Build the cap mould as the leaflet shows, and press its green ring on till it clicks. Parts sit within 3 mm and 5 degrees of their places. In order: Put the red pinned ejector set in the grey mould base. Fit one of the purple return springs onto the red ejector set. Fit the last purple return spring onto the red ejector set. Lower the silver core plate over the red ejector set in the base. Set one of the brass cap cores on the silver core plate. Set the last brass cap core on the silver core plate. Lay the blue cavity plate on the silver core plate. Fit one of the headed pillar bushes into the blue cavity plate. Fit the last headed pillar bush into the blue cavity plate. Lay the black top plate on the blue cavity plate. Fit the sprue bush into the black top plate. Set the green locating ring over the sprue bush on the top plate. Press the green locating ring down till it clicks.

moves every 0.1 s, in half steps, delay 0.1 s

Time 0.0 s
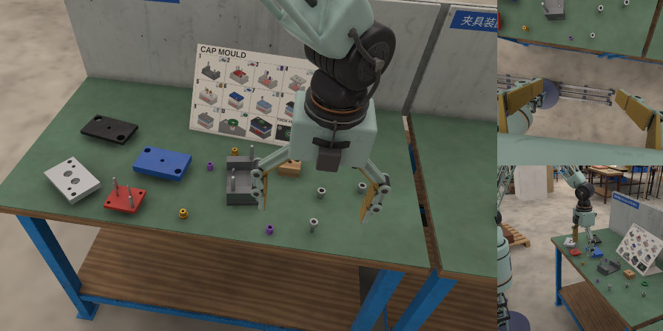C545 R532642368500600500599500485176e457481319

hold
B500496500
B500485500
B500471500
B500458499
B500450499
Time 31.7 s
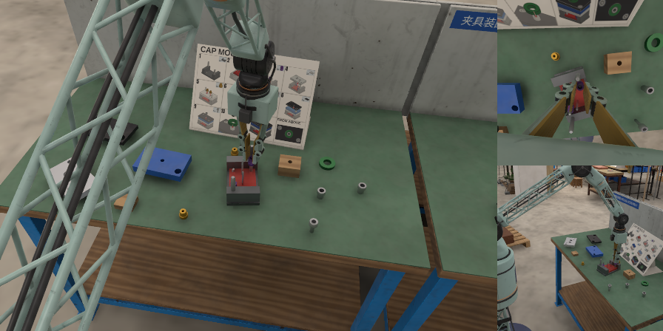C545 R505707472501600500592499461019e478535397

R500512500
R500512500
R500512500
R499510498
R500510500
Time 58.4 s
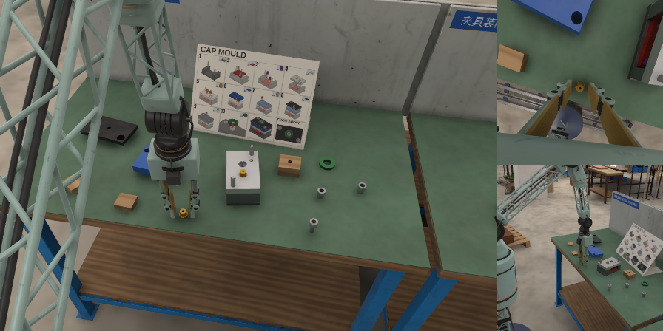C545 R456722431500600500600500504044e451524396

hold
hold
hold
hold
R500500500500500500494
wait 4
R501484502
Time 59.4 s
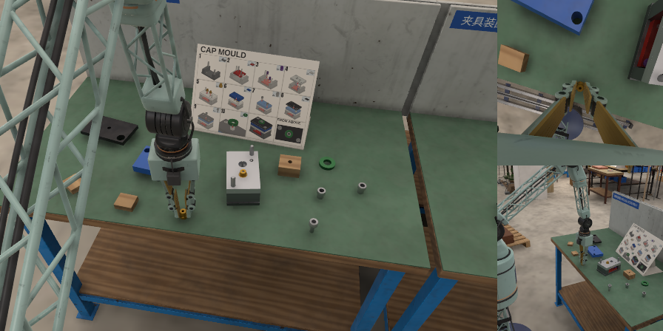C545 R456722430499600500600501504020e452524396

R502466504
R508446507
R519436515
R538432532
R558440549
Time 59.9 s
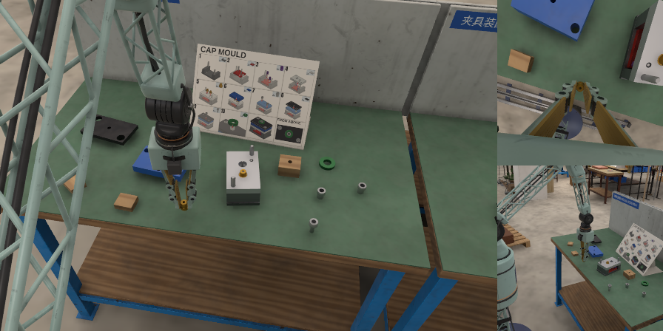C545 R459709433499600501600500504020e453514387

R569460562
R576474567
R579482568
R577486569
R576484567
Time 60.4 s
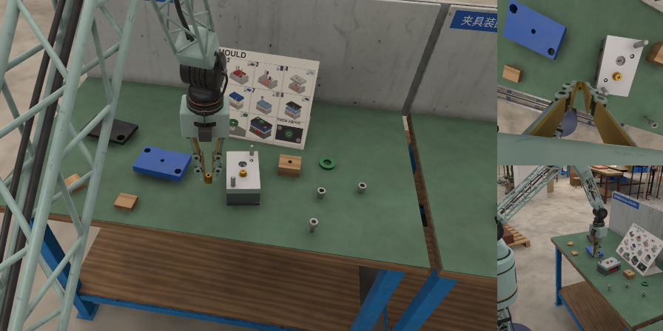C545 R478699450498600499600502504020e465518388

R572486565
R563490556
R553496547
R539504534
R529512523
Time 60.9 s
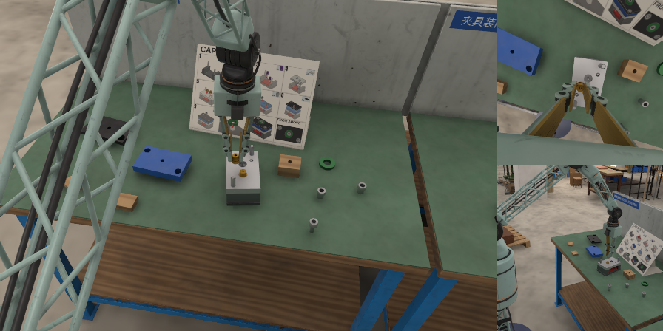C545 R496696466498600499600502504020e474525392

R515514513
R504512503
hold
R498502501
hold
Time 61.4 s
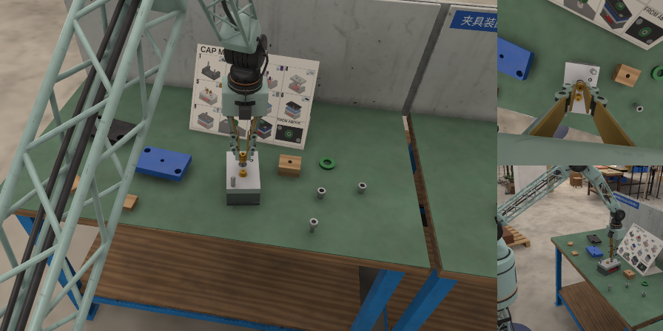C545 R498699468499600501600501504020e474527393

hold
hold
hold
R500502500
R501504497499500498500
R501506497
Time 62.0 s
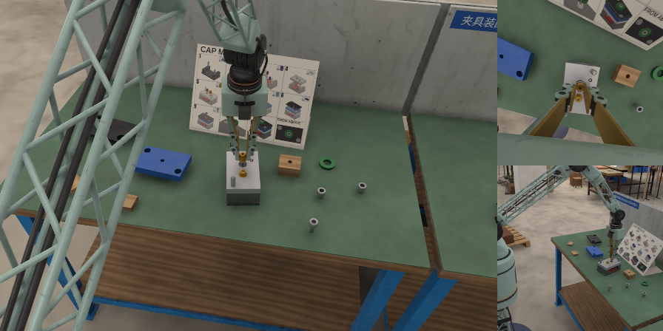C545 R498700468499600500600501504020e474527393

R500508500
R500510500
R500512500
R500510500
R500510500
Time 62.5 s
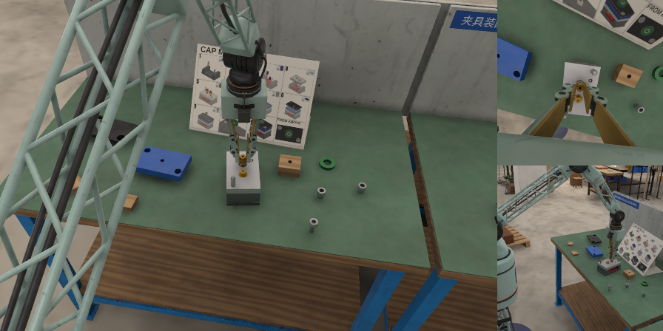C545 R498702468500600500600500504020e475529394

R499510498
R500512500
R500512500
R500512500
R500508500
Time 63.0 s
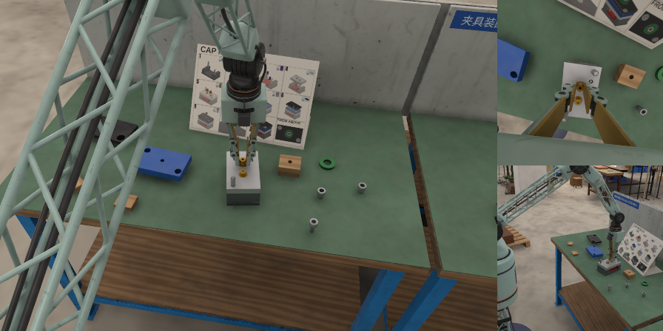C545 R498706468500600500600500504020e475531396

R500504500
R500502500
hold
hold
R500500500500500500513
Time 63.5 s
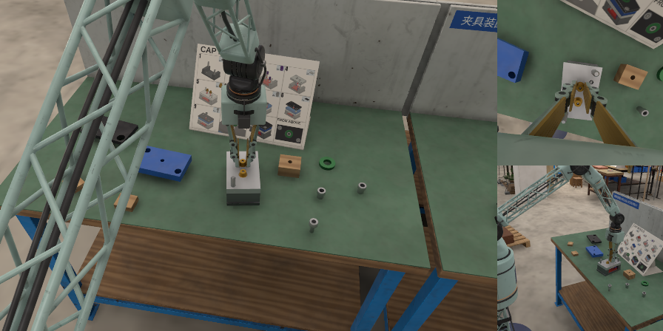C545 R498707468500600500600500504020e475532396

hold
hold
hold
hold
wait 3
R500486500
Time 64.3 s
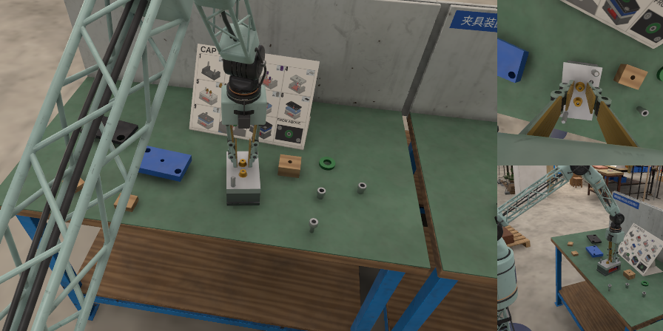C545 R498707468500600500600500504033e475532396

R497470499500498500500
R480462501500492500500
R461468506500484500500
R443482511500474500500
R436498510500468500540
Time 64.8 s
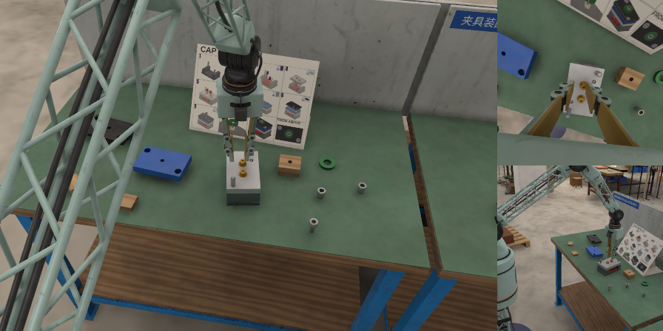C545 R493699469500600501599500513033e469526394

R434508511500466500540
R438508511498466501540
R444508508498466501540
R446510509501466502540
R445508507501466502540
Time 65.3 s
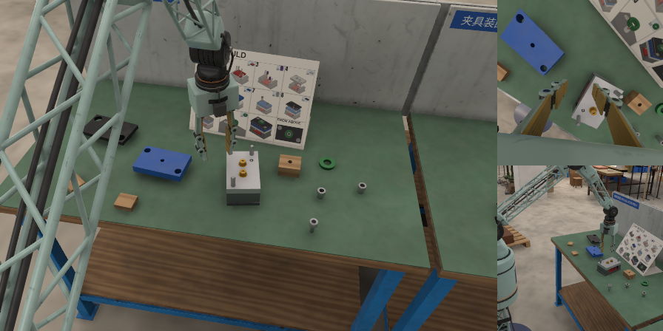C545 R475701472501600500590499544082e459527397

R447508506501466502531
R448510508500468500500
R448508508498468501500
R446506509499466503500
R448508508501466502500
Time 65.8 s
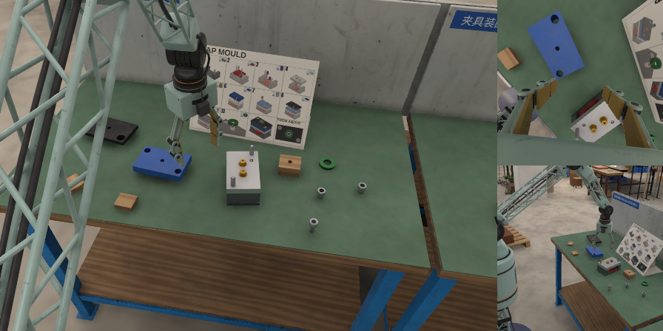C545 R461703474501600500571500571120e450528399

R446508509501466502500
R444508508501466502500
R444510508501468502500
R444510508500470500500
R446514509500474500500
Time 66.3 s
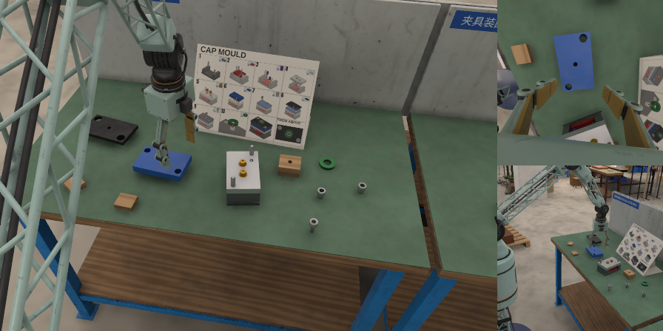C545 R446706476500600500544500590120e440530401

R453516508501478502500
R461516506501482502500
R470514504501486502500
R481512503501492502500
R492510502501496502500
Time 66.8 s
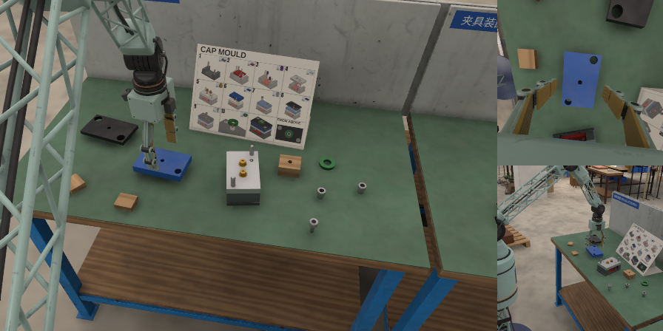C545 R435710478501600500527500596120e434533404

hold
hold
hold
hold
hold
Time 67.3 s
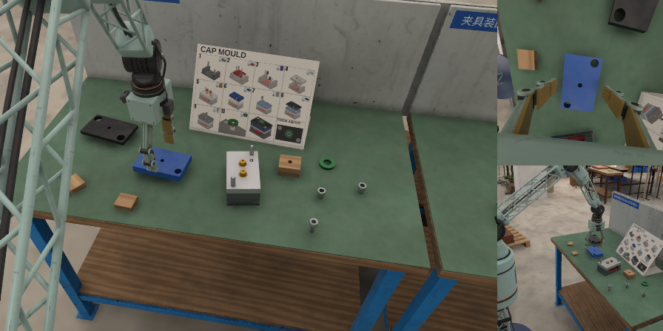C545 R434711478500600500526500596120e434534404

R500514500
R500528500
R500536500
R500534500500498500500
R500524500
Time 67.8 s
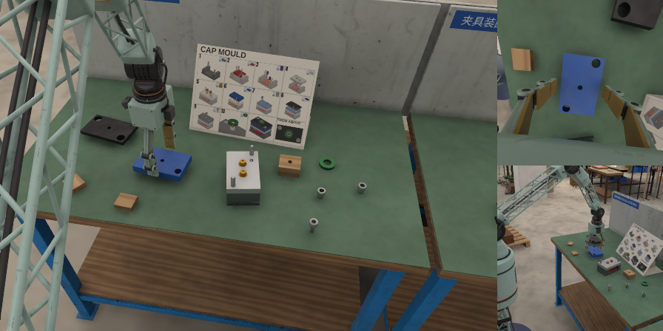C545 R434718478500600500526500597120e434539407

R500514500500500500500
R499504498
hold
hold
R500500500500500500460
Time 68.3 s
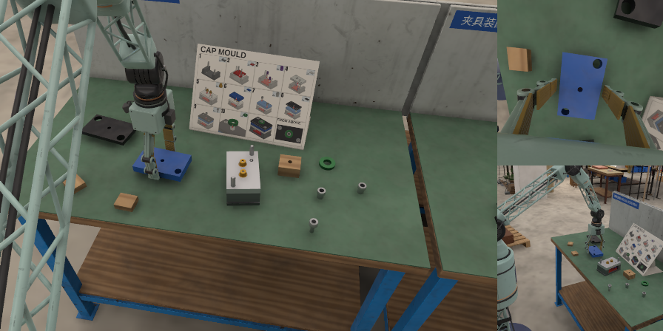C545 R434719478500600500526500597120e434540408

R500500500500500500460
R500500500500500500460
R500500500500500500460
R500500500500500500490
R500500500500500500490
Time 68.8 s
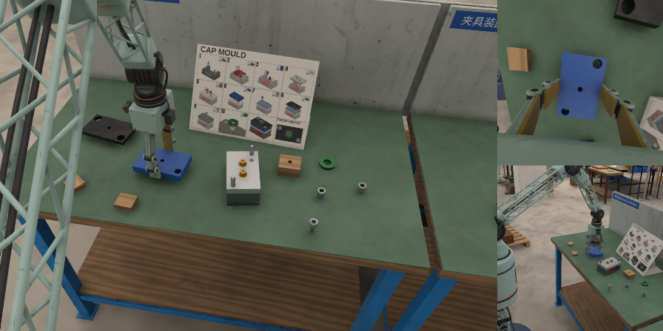C545 R434719478500600500526500597099e434540408

R500500500500500500490
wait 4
R502484499
R506468499500504500500
R522450496500514500500
R543438492500524500500
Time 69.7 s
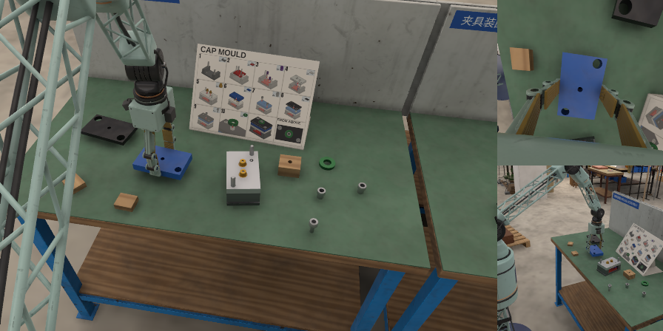C545 R436714477500600500531500595099e435536405

R561442488500530500500
R570454483498534501500
R568466484500536500500
R565470483500538500500
R562470485499538498500
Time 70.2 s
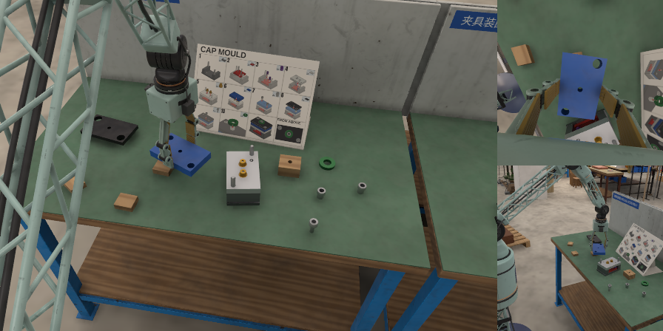C545 R454704473499600501560500580099e447527399

R561472488499536498500
R561474488499536498500
R560474486499536498500
R560472486499536498500
R557472485499536498500
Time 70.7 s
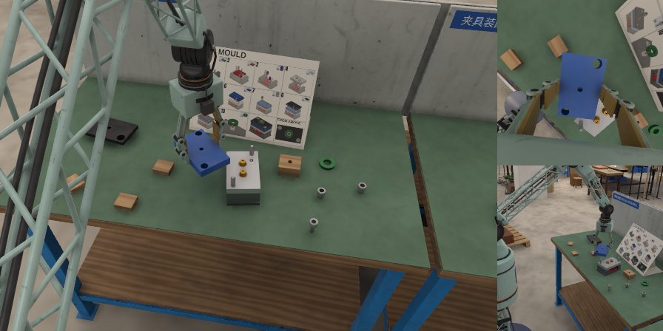C545 R470698469500600500585500553099e457523394

R560472486500536500500
R562474485500536500500
R565474483499534498500
R566474485499532498500
R564478486499530498500
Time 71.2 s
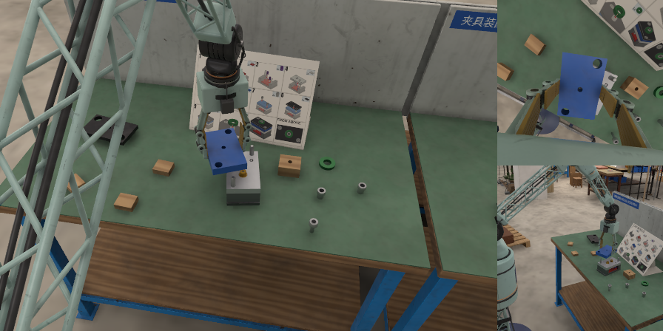C545 R488692465500600500598500522099e467519389

R558488487499526498500
R542504490500518500500
R530516492499514498500
R514516497
R503506501501502497500
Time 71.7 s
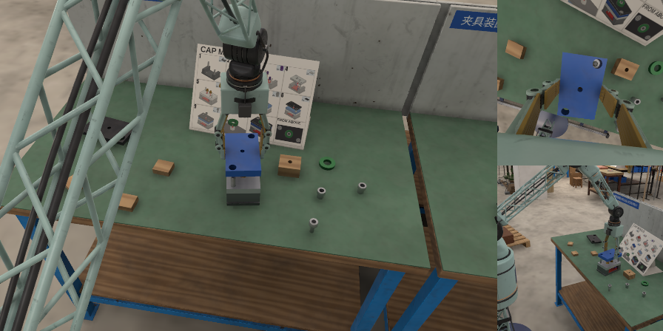C545 R499694463499600499600501505099e474522389

R498498501
hold
R499496498
hold
hold
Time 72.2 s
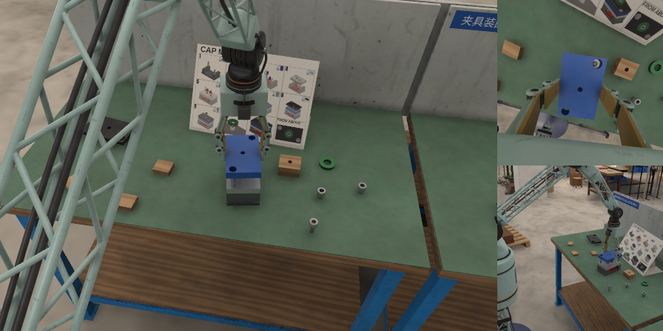C545 R498695463500600500600500505099e474522389

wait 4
R500498500
R502502499
R502504499
R500504500
R500504500
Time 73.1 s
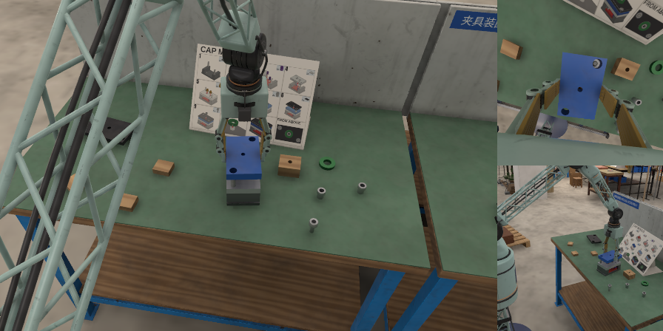C545 R499697463500600500600500505099e474523390

R500506500
R500504500
R500504500
R499504498
R500506500
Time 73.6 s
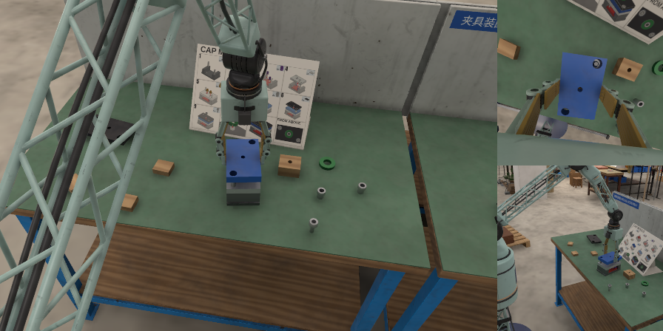C545 R499700463500600500600500505099e475525391

R500504500
R499504498
R499506498
R500506500
R500506500
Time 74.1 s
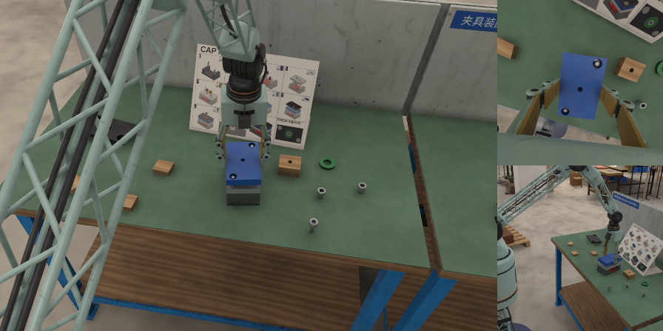C545 R499703463500600500600500505099e475527392

R500504500
R500504500
R500502500
R500500500
R499498498
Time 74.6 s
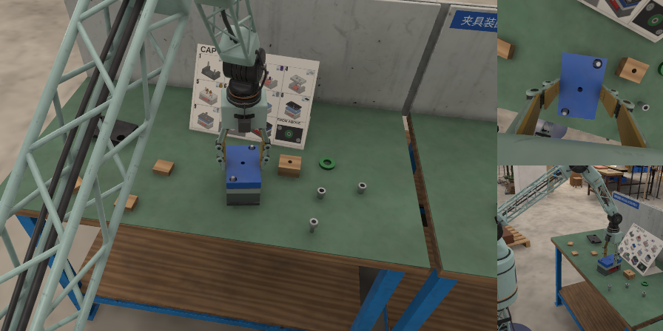C545 R499706463500600500600500505099e476529394

hold
hold
R500494500
hold
R500500500500502500512
hold
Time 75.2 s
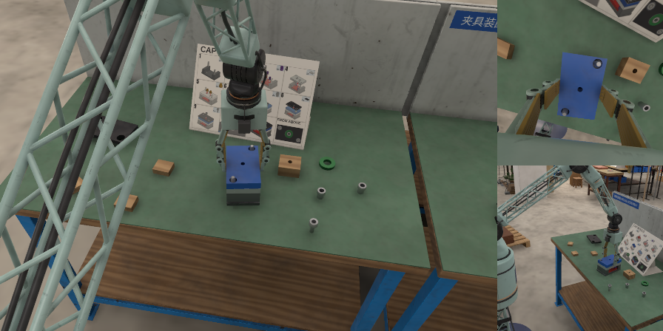C545 R499706463500600500600500504099e476529394

R500500500500500500500
hold
hold
hold
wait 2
R500486500
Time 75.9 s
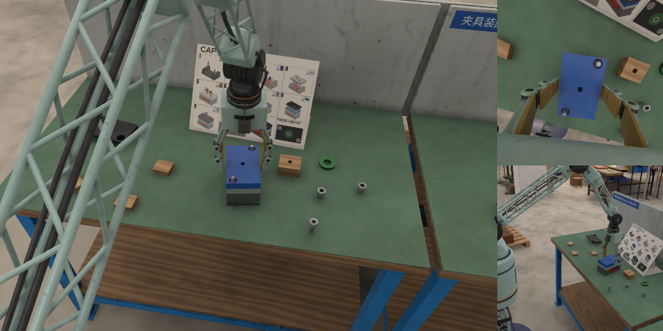C545 R499706463500600500600500504112e476529394

R502470499
R514456497
R533456495
R561470488
R585486482498500501460
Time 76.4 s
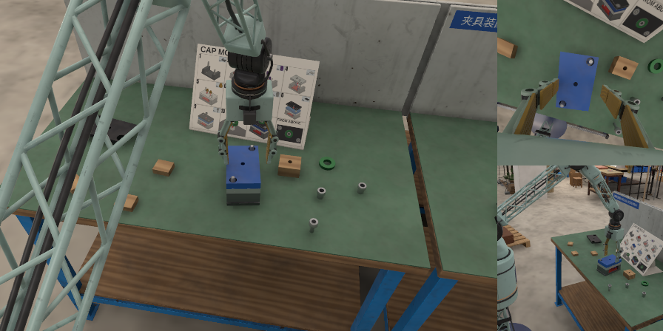C545 R506697461500600500600500504112e479523388

R596502481498500501460
R596506481500500500460
R597504483502500499460
R598506480501500497460
R596508481
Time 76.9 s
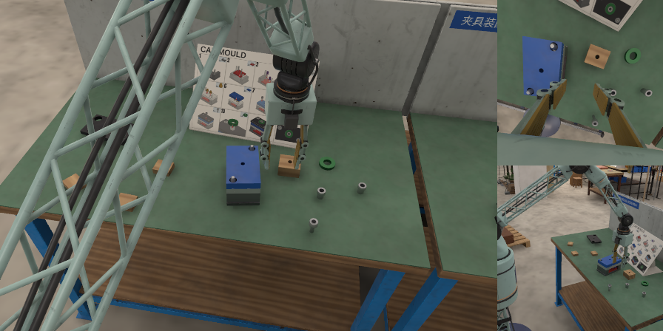C545 R532697456499600500600501505059e495527384

R594508482499502498500
R590514484
R583526483
R564538486
R547544492
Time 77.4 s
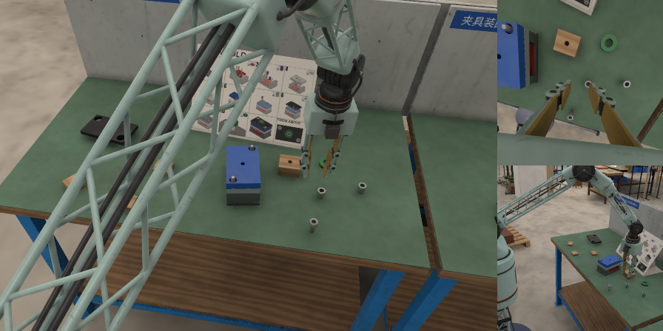C545 R556703452498600500600502504047e510536382

R527544496
R511536499
R502524499
R500514500
hold
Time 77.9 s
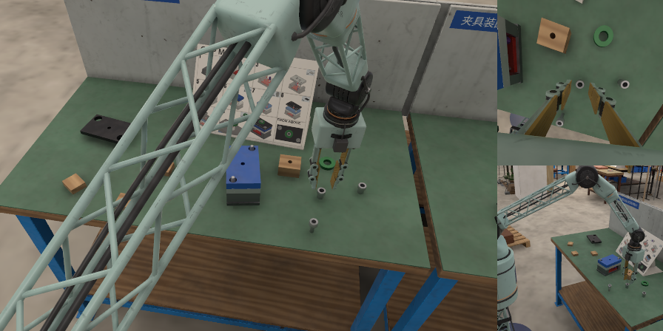C545 R559712451499600500600501504047e514542384

R500502500
hold
hold
hold
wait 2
R498510501
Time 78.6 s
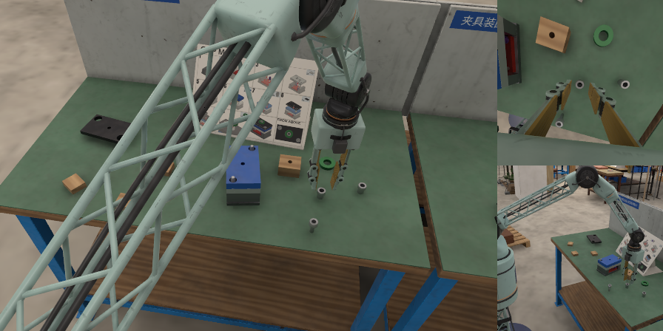C545 R559712451499600500600501504047e514542384

R498522501
R498530501
R499528498
R499520498
R500512500
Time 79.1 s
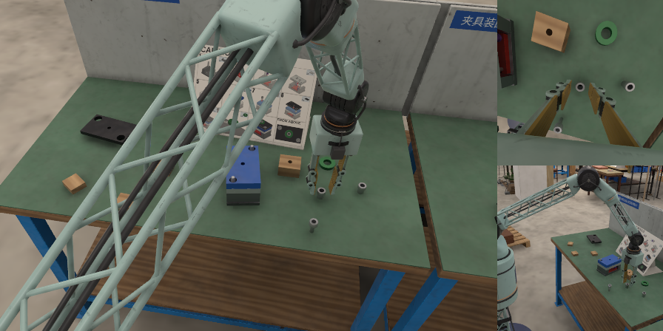C545 R559718451499600500600501504047e515546386

hold
hold
R500500500502500499473
hold
hold
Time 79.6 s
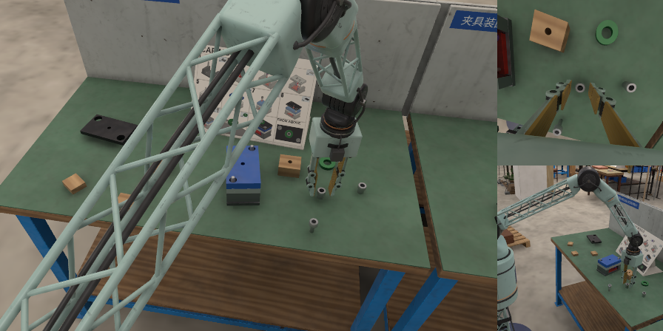C545 R559719451500600501600500504038e515546386

hold
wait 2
R500498500500500500494
hold
R500500500
hold
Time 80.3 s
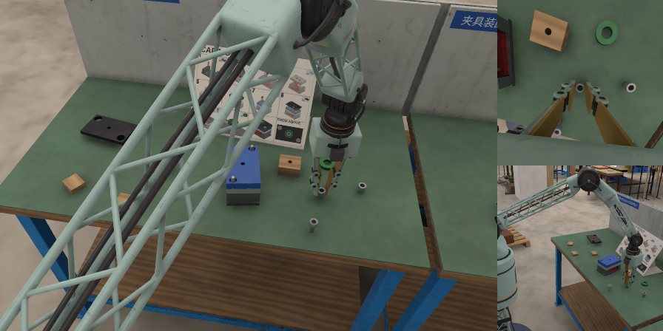C545 R559719451500600501600500504025e515546386

hold
R500484500
R497466499
R484446499
R468436498498500501500
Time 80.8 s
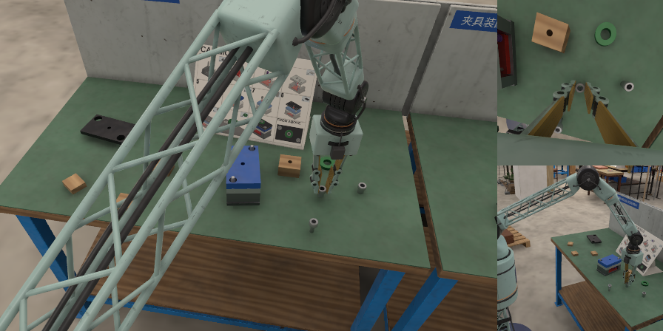C545 R559714451500600501600500504025e513541384

R443434497
R421440495
R407454493
R401462494
R398468493
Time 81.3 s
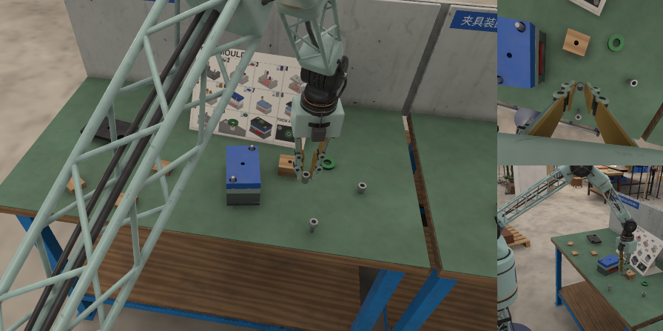C545 R539698450501600501600499504025e497524381

R400468492
R400466492
R401466494
R401470494
R405474494
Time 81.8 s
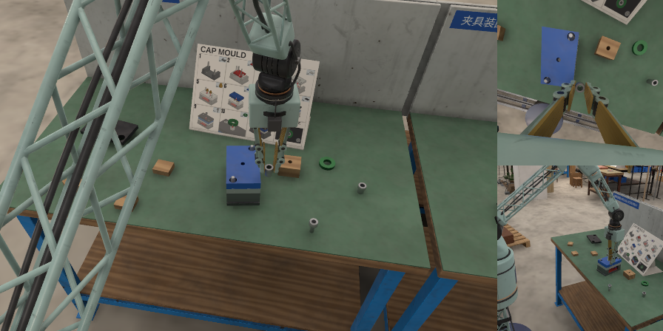C545 R512689448501600501600499504025e479512378

R417482494
R430494495
R450512498
R468522498
R487522500
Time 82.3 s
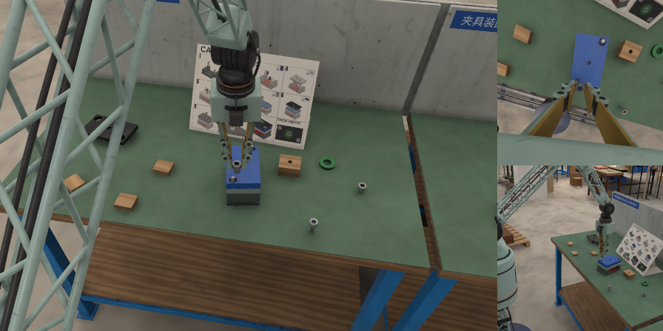C545 R492688446501600500600499504025e470510379

R497512499
R500506500
hold
hold
hold
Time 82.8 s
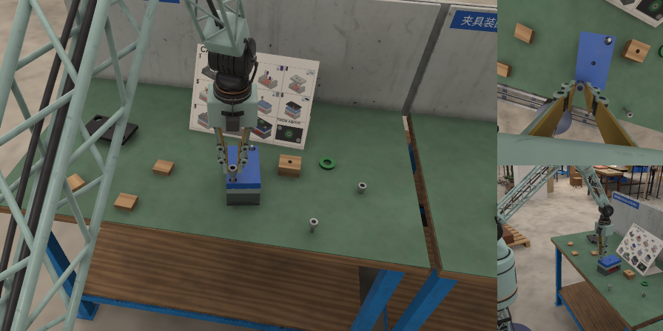C545 R491690446500600500600500504025e470511380

R500502500
R503504501
R503506501
R500510500
R500512500
R500510500
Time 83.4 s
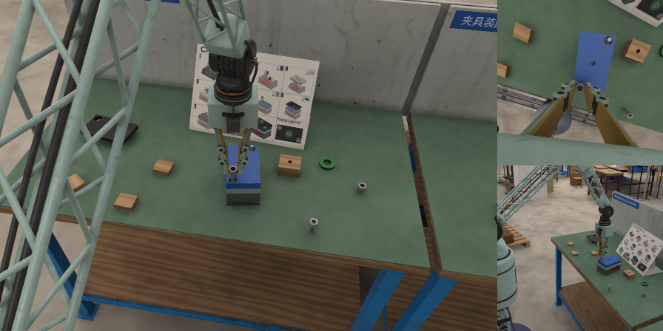C545 R492692446500600500600500504025e471512381

R500510500
R500510500
R500510500
R500510500
R500512500
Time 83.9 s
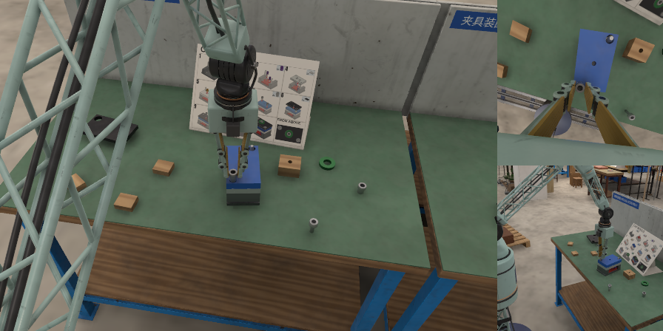C545 R492695446500600500600500504025e471514383

R500512500
R500510500
R500510500
R500512500
R500510500
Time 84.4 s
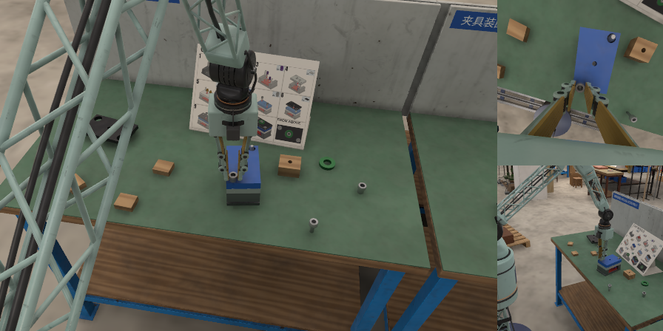C545 R492699446500600500600500504025e472516384

R500508500
R500506500
R500504500
hold
hold
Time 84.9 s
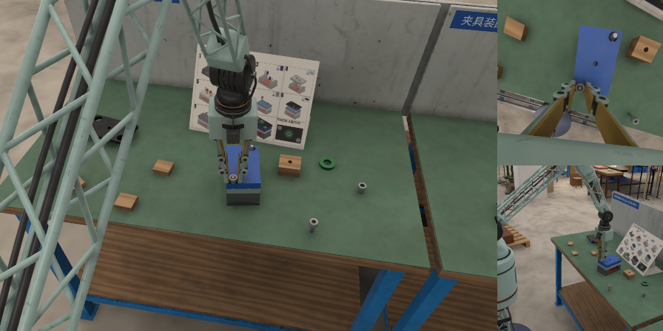C545 R492701446500600500600500504025e472517385

R500500500500500500512
hold
hold
hold
hold
